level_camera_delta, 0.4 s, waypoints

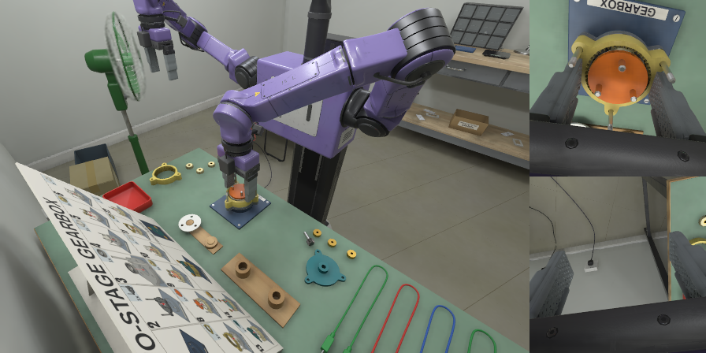R -313 259 816, 0 100 0, 75 0 -66, 94. L -51 438 472, 0 100 0, 75 0 -66, 66. Camera 501, 2 64 77, 100 -3 0

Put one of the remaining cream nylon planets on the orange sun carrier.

R500500500 L500500500500500500501
